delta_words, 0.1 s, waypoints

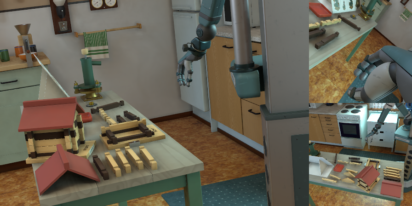R 80 398 1859, -14 99 -9, -45 2 89, 26, tips 15 26 124, 24 67 125, 6 68 125. Base. Camera 550, -3 24 97, 99 11 0

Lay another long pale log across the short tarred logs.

R tipaway 0 close 1t500500500i500500500m500500500 B536501537
